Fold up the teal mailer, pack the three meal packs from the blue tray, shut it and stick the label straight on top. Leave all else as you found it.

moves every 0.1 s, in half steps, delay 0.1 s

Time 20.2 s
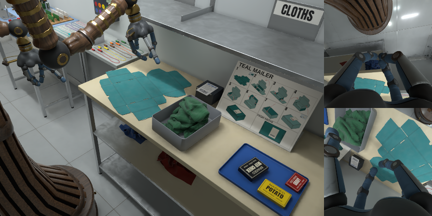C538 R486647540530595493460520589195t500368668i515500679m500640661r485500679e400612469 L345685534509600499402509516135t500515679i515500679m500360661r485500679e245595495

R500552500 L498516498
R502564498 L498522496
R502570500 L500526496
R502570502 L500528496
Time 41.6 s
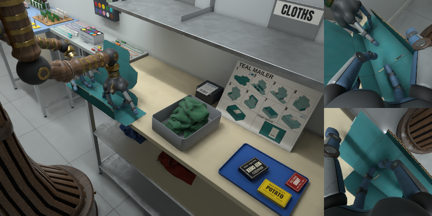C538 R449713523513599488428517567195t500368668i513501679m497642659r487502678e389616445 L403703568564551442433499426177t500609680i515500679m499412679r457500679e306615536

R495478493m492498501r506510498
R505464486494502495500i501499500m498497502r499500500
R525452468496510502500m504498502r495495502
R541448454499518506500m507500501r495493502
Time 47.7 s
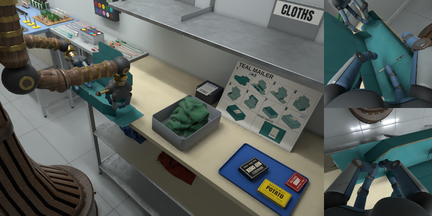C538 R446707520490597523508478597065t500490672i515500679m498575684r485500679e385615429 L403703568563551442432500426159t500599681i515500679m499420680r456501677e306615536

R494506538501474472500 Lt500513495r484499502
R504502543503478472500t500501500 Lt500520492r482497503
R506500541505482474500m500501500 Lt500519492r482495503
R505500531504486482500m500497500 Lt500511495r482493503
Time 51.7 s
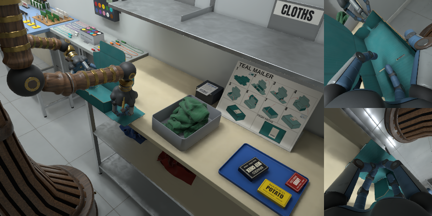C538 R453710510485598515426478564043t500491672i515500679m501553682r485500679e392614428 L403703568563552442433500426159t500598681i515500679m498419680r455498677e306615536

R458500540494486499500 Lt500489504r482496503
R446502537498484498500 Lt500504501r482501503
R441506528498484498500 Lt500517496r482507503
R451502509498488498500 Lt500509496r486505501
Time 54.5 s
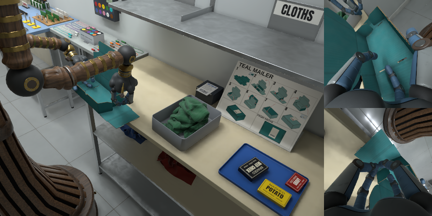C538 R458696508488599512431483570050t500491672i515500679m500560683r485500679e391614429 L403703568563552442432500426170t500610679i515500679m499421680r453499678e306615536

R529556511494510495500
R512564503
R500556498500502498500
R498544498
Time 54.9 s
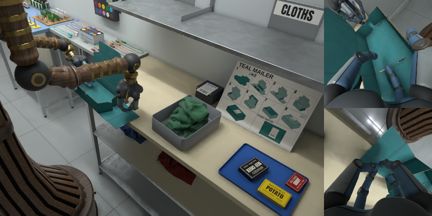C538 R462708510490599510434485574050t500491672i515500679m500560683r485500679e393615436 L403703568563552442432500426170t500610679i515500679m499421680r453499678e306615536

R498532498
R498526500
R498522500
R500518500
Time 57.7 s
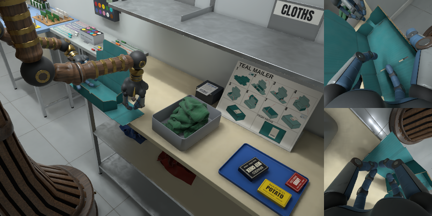C538 R468703512489599510430485570045t500475677i523500678m500540681r476500678e394615443 L406703572567552447438500422168t500609677i515500679m498422680r453502679e306615536

R486486483501524508500t500481501i521500500m500504497r480500500 Lt500494502r487498500
R480482476503530512500t500484500i518500500m500512499r482500500 Lt500493502r488496500
R479480470503534512500t500490500e496498461 Lt500493503r487495500
R481480470503536512500e494498459 Lr484495502
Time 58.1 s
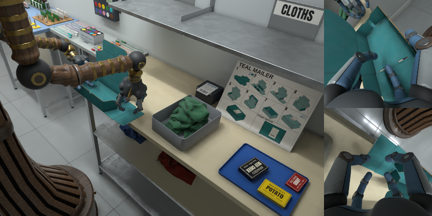C538 R464699507485598515448480583073t500454679i546500678m500546679r454500678e392615435 L406703571567552447438500422165t500606678i515500679m499421680r455499677e305615536

R479480472503534512500 Lt500498502r482496503
R479480472505534515500 Lt500500501r482498503
R478480474505536515500 Lt500502500r482500503
R481482472503536512500
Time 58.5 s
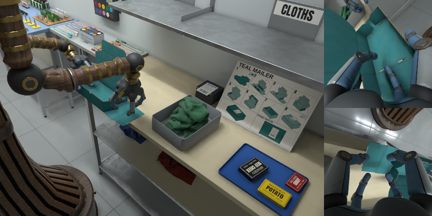C538 R460695501480596522475474593076t500452679i548500678m500548679r452500679e389614426 L406703571567551447438500422167t500608679i515500679m499421680r454499677e306615536

R479480472503534512500
R479480472503534514500
R479480470503536514500
R479482472505534513500 Lt500494500r485501502
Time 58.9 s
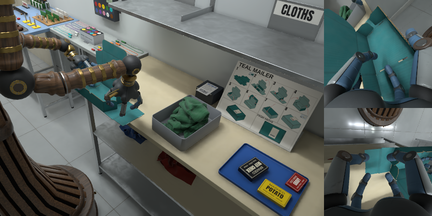C538 R455690495478593530507471595076t500452679i548500678m500548679r452500679e384613418 L406703571567551447438500422168t500609679i515500679m499421680r454500677e306615536

R481488472505532513500 Lt500494499r482501503
R485504472505530513500 Lt500494499
R496534478509526511500 Lt500497499
R508562483511518509500 Lt500500501
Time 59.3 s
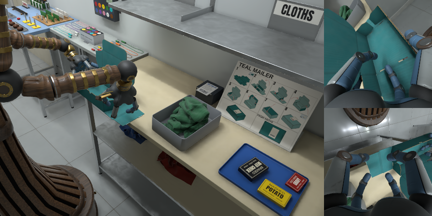C538 R453692490478590538528468591076t500452679i548500678m500548679r452500679e379611414 L406703571567552447438500421164t500605677i515500679m499421680r454500678e306615536

R511576487511512507500 Lt500501502
R509576491511508507500 Lt500495504r482501503
R502568496512504505500
R494556503512502505500 Lt500496501r486500501
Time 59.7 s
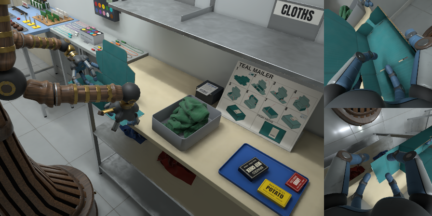C538 R455710489475583549536461585076t500452679i548500678m500548679r452500679e381613420 L406703571567552447438500422166t500606679i515500679m499421680r454500678e306615536

R485544511510500505500 Lt500498500r485500502
R478532518506500503500 Lt500500499r483500502
R469514527 Lt500501499
R467494529500498498500 Lt500502500
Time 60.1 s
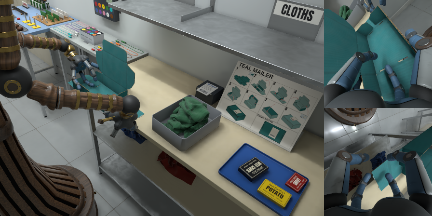C538 R450715494473581552537459583076t500452679i548500678m500548679r452500679e382613422 L406703572567552447438500421167t500608677i515500679m499421680r454501677e306615536

R474468522498494498500 Lr482499503
R483446512494492497500 L496508496t500500502r482498503
R487434511492490495500r501500500e493492469
R483430510490486495500 Lt500492502r486500501
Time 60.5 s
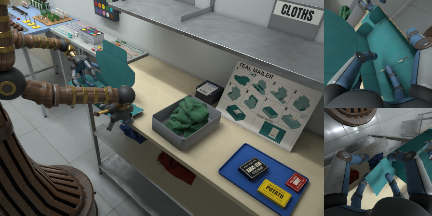C538 R446704496473584546530462587076t500452679i548500678m500548679r451500679e379612416 L406703571567551447438500422172t500612678i515500679m499421680r454500678e306615536

R478430516491484493500 Lt500488502r484500502
R474436524489482493500 Lt500486501r483501502
R465440531489478491500r504501499 Lt500484502r482503503
R458446534489478491500 Lt500484503r482505503
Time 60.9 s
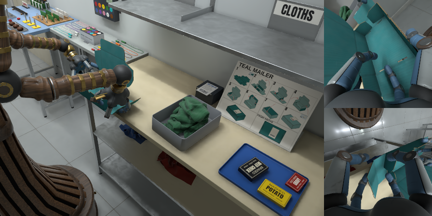C538 R441692500472589536517467593076t500452679i548500678m500548679r449499680e379611412 L406703571568551447438501421167t500607676i515500679m499420680r455498677e305615535

R454456540489482491500r506502499 Lt500486505r482507503
R451462545491486493500 Lt500488507r482509503
R449470549493490493500 Lt500502501r485502501
R449478549495494493500r499500500 Lt500509498r484501502
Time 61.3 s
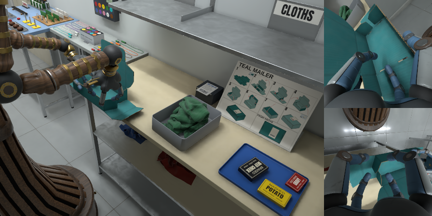C538 R431683509475593526505474596076t500452679i548500678m500548679r454500679e381611412 L406703571567552447438501422162t500603680i515500679m498421680r454500678e306615536

R447488549498496498500 Lt500513496r483501502
R449496547502498504500 Lt500513496
R451510547507500509500 Lt500508497
R456520542511500511500 Lt500498500r482499503
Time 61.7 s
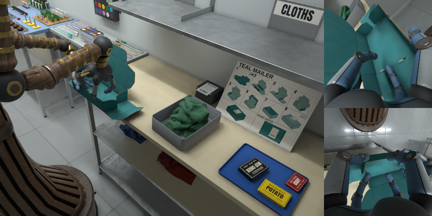C538 R420683520473593527504473596076t500452679i548500678m500548679r453500679e381612415 L406703572567552447438500422177t500618675i515500679m499421680r455501677e306615536

R467522529513500511500 Lt500487503r482498503
R482518516511500509500
R493510505507500507500
hold
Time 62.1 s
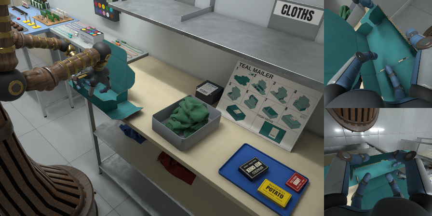C538 R415687525467588533506467594076t500452679i548500678m500548679r453500679e381612416 L406703571567552447438500422166t500607677i515500679m499421680r454500678e306615536

hold
hold
R500498498
R509490489498500498500
R520480476496500496500
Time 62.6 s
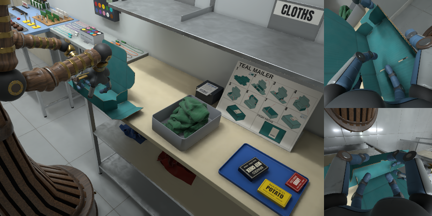C538 R415686525467588533506467594076t500452679i548500678m500548679r453500679e381612415 L406703571567552447438500422166t500607677i515500679m499421680r454500678e306615536

R538470460493500491500
R553466447489500489500
R562476438485500486500
R571488435485500485500
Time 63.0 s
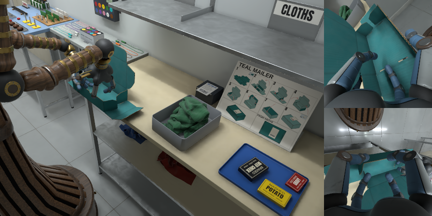C538 R425680515473592528504472596076t500452679i548500678m500548679r453500679e381611413 L406703571567552447438500422166t500607677i515500679m499421680r454500678e306615536

R582494444490500481500
R589498454494502479500e512500499
R594502467498502480500
R595506475502500482500
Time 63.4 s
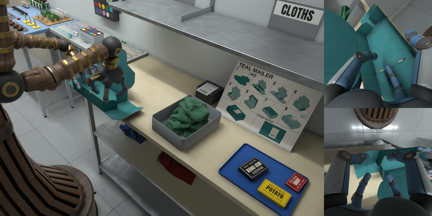C538 R447679503488597522501478597076t500452679i548500678m500548679r453500679e382611413 L406703571567552447438500422166t500607677i515500679m499421680r454500678e306615536

R593516479506500484500
R584526486507502487500
R559542494509500493500
R534552505510498501500
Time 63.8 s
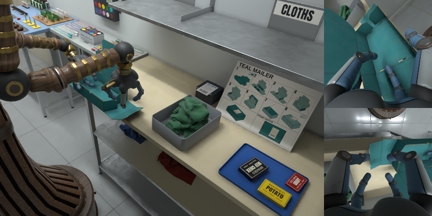C538 R465685500495596527499473596076t500452679i548500678m500548679r452500679e385613419 L406703571567552447438500422166t500607677i515500679m499421680r454500678e306615536

R506550517512498505500
R485538529513498509500
R468520537513498513500
R458502542515498515500
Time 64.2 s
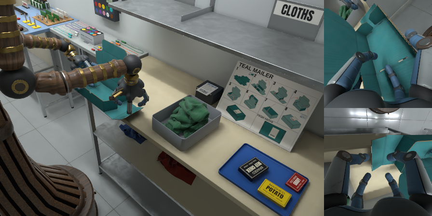C538 R463694506487592536499464593076t500452679i548500678m500548679r452500679e386614423 L406703571567552447438500422166t500607677i515500679m499421680r454500678e306615536

R454492544515496514500
R454490544515496514500
R453492546511498511500
R455498546507498507500
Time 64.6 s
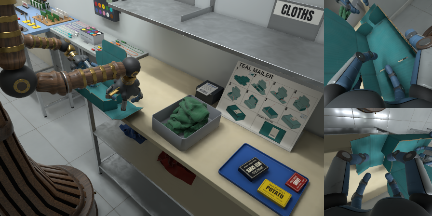C538 R454692515478587544501455589076t500452679i548500678m500548679r452500679e386614424 L406703571567552447438500422166t500607677i515500679m499421680r454500678e306615536

R454506544
R454512542502500502500
R456516540500500500500
R460522536496500496500
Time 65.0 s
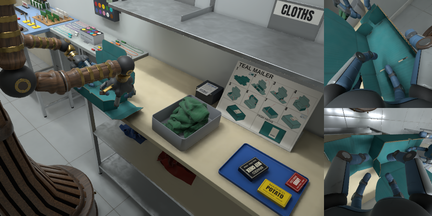C538 R444694524476586545502454589076t500452679i548500678m500548679r452500679e385614424 L406703571567552447438500422166t500607677i515500679m499421680r454500678e306615536

R469528527489502489500
R480530518482506482500
R485530513478506476500
R489526509476506474500
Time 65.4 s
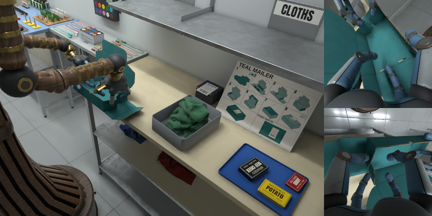C538 R439701529486592537500463593076t500452679i548500678m500548679r452500679e385614425 L406703571567552447438500422166t500607677i515500679m499421680r454500678e306615536

R493522507476506476500
R493520507478506478500
R495516506484504482500
R498510504489502489500
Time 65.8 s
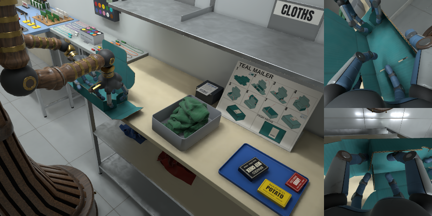C538 R438706531504598520499480598076t500452679i548501678m500548679r452500679e386614428 L406703571567552447438500422166t500607677i515500679m499421680r454500678e306615536

R498506502495502493500i500499501 Lt500498502r485500502
Lr483501503
R498500498 Lt500498503r482501503
Lt500499502
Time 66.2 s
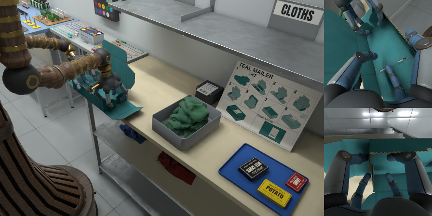C538 R438707531507598518499482598076t500452679i547501679m500548679r452500679e386615429 L406703571567552447438500422167t500608679i515500679m499421680r454500678e306615536

Rt500503500i497499500m500497500r503500500
R500502496498500500500t500505500i494499500m500495500r505500500
Rt500499500
R502502496498500498500t500498500i494499500m500495500r505500500
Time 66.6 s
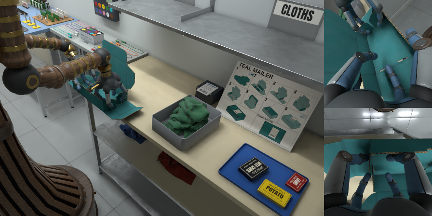C538 R439707531507598516500484599070t500455679i544500679m500545679r456500679e386615429 L406703571567551446438500422168t500609679i515500679m499421680r454500678e306615536

R504504496i494500500m500495500r505500500
R502504498498500498500i494500500m500495500r505500500
R502504496i494500500m500495500r505500500
R502504496496500500500i494500500m500495500r505500500
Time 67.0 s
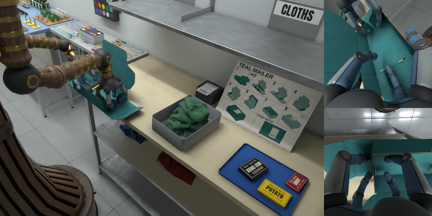C538 R440708530508598515499485599066t500452679i536500679m500538679r462500679e386615430 L406703571567551446437500422168t500609679i515500679m499421680r454500678e306615536

R504504496i494500500m500495500r505500500
R504502498498500500500i494500500m500495500r505500500
R502504496498500498500i494500500m500495500r505500500
R502504496498500498500i494500500m500495500r505500500
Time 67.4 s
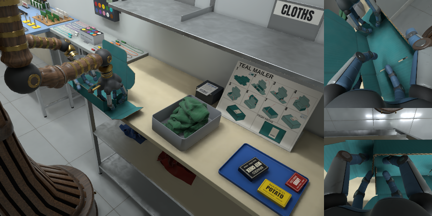C538 R441710529509599513499487599060t500453679i529500679m500533679r468500679e387615431 L406703571567551446438500422168t500609679i515500679m499421680r454500678e306615536

R502504496498500500500i494500500m500495500r505500500
R502502496498500500500i494500499m500495500r505500500
R502504496496500498500i494500499m500495500r505500500
R502504496i494500500m500495500r506500500
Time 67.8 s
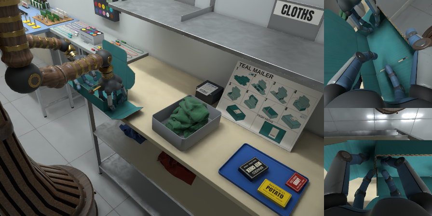C538 R441710529509599512499488599055t500453679i523500679m500527679r473500679e387615432 L406703571567551446437500422168t500609679i515500679m499421680r454500678e306615536

R502502498498502500500i495500500m500494500r506500500
Ri495500500m500494500r506500500
R500500498i494500500m500494500r506500500
Ri494500500m500494500r506500500
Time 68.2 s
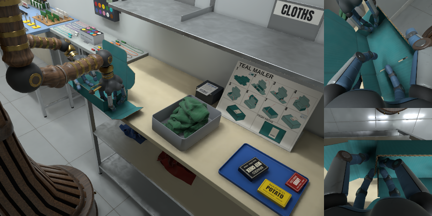C538 R442711528510599510500490599049t500453679i517500679m500521679r480500679e387615432 L406703571567551446438500422168t500609679i515500679m499421680r454500678e306615536

Ri494500499m500494499r506500499
R500498500504498502500i494500499m500494499r507500499
R500498498507498507500i494500500m500494500r506500500
R500500496511498513500t500501500i497500500m500499500r501500500
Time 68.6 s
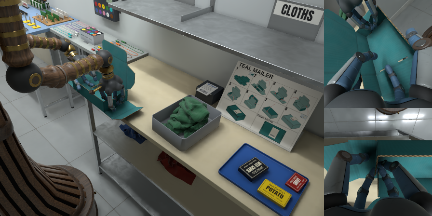C538 R442711528507599513499487599043t500453679i510500679m500515680r486500680e387615432 L406703571567551446438500422168t500609679i515500679m499421680r454500678e306615536

R500502496516496518500t500512496i485500489m500484489r516500489
R502502496520496520500t500524491i470501476m500469476r531500476
R503500494518496518500t500529486i464501466m500460466r540501466
R500498496508498505500t500519490i470504472m498463469r536503469
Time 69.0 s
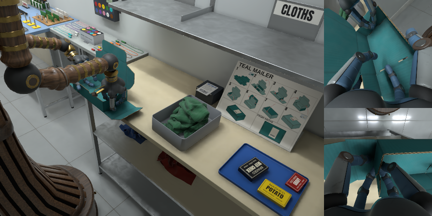C538 R442711528495597524499476597020t500471673i501495673m503510676r490496677e387615430 L406703571567551446437500422168t500610679i515500679m499422680r454500678e306615536

R496498500493502491500t500511495i468505473m496463471r539504469
R494500503483504484500i468506473r540504468
R493500505480504482500t500511495
R493500505480504480500t500513494i466507472m496465471r542504467
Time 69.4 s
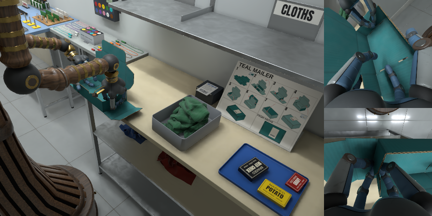C538 R442712528502598518499482598012t500473672i501493673m504506675r489496678e387615431 L406703571567551446437500422168t500610679i515500679m499422680r454500678e306615536

R493498505482506480500m496465470r542504466
R493498505487504487500t500514492i465508471r543504465 Lt500494500r486500501
R496498504491502491500t500515492i463508472m496464470 Lt500493499
Ri462508472r544504464 Lt500495498r484501502
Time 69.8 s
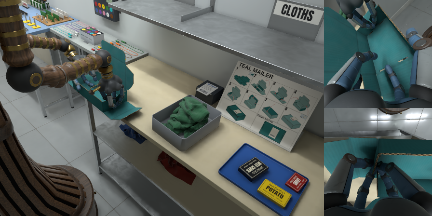C538 R442711528514599506499494600013t500473673i500492675m503505676r489496679e387615434 L406703571567552447438500422165t500607678i515500679m499422680r455500677e306615536

Rt500516491i461508471m497463469 Lt500494498r482501503
Rt500518490i461509470m496464469r545502463 Lt500497500
Rm487468473r531494474 Lt500500502r482501503
Ri488506490m488487489r522490480 Lt500491506
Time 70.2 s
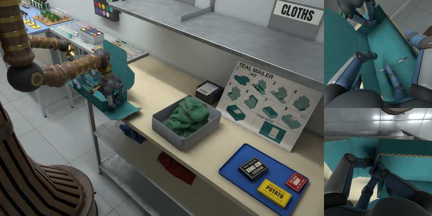C538 R442712528515599505499495600000t500472674i474494660m512484661r509510667e387615434 L406703571567552447438500422166t500606676i515500679m499421680r454500678e305615535

Rm488489491
R498498502502502500500t500518489
Rt500525487i487506488m488482492r529490481 Lt500499500r485501501
Rt500525488m488482492r530490481 Lt500501500r484502502
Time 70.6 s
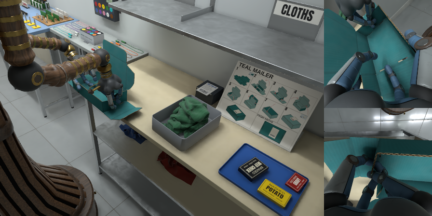C538 R442712528515599504499496600000t500471675i473493661m513482662r511511669e388615435 L406703571567551446437500422166t500606678i515500679m499420680r454499678e306615536

R498498498504502502500t500526487m487481489r529489479 Lt500503499r482504503
R499500494504502504500t500526485i494508494m486479482r528488476 Lt500503500r482503503
Rt500523486m483475478
R501500494502500502500m482474476 Lt500498501r482501503
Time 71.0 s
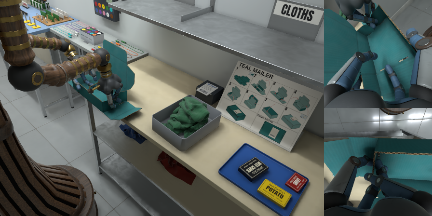C538 R441711529513599505501495600000t500475676i466490654m517482667r516512669e387615435 L406703572567551446437500422171t500612677i515500679m499421680r454501678e306615536

R501500492504500504500
Rt500521486i499510499m481474475r524488478
R501500492502498502500
R501500492502498504500
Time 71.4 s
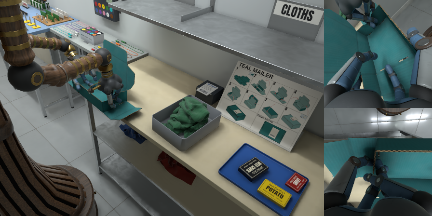C538 R441711529511599506502494600000t500475676i465490653m517482667r517512668e387615435 L406703572567551446437500422170t500611677i515500679m499421680r454501678e306615536

R501498492 Lt500492502r487499501
R501498492502498502500i500510501m480473474 Lt500488503r486498501
R499498492502498504500 Lt500486503
Lt500487503r482498503
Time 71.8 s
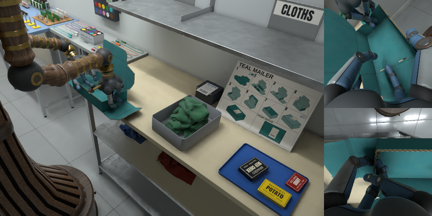C538 R441711528508599507503493600000t500475676i466490654m517482667r517513668e387615434 L406703571567551446437500422165t500606678i515500679m500421680r455499677e306615536

R501500494502498502500t501521487i498510499m479472473 Lt500491503r482500503
R501500494t501517490i502510503m479476479r519487484 Lt500496503r482502503
Rt501511493i508510508m478483486r512487491 Lt500499503r482504503
Rt501506496i513510512m478490493r504488498
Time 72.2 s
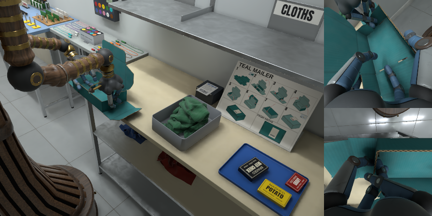C538 R441711528508599507503493600000t500475677i468490657m517483668r517512668e387615434 L406703571567551446437500422165t500606679i515500679m500421680r455498678e306615536

Rt501510494i507510506m478484488r510488493
Rt501520488i494510494m479473474r524487479
Rt501522487i491510491m479470470r528487475
Rt501521487m479470469
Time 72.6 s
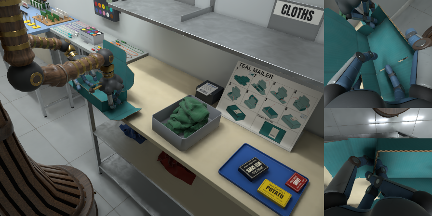C538 R441711528508599507503493600000t500474677i466489654m516481667r518512667e387615434 L406703571567551446437500422168t500609679i515500679m499421680r454500678e306615536

Rt501522487i497511497m478471471r523488479
Rt502522487
Rt502522487i499511499r522488480
Rt502522487m478471471
